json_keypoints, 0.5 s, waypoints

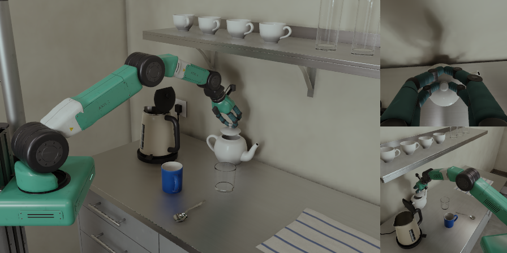R 651 542 190, 45 41 -79, 68 -74 0, 0, tips 18 -6 146, 18 7 146, -18 16 147, -18 -16 147. Camera 440 -973 736, 2 94 -35, 100 -2 1
{"arm": {"points": [596.8, 492.7, 285.2, 643.9, 549.2, 189.9, 657.4, 534.5, 189.9], "thumb": [18.4, -5.7, 146.0], "index": [18.4, 7.3, 145.9], "middle": [-18.4, 16.1, 146.7], "ring": [-18.4, -15.9, 147.0]}}

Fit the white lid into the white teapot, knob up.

{"arm": {"points": [602.8, 511.5, 261.3, 650.3, 569.2, 166.8, 664.0, 554.6, 166.9], "thumb": [18.4, -3.6, 145.0], "index": [18.4, 3.6, 144.3], "middle": [-18.4, 10.2, 144.7], "ring": [-18.4, -9.9, 145.0]}}
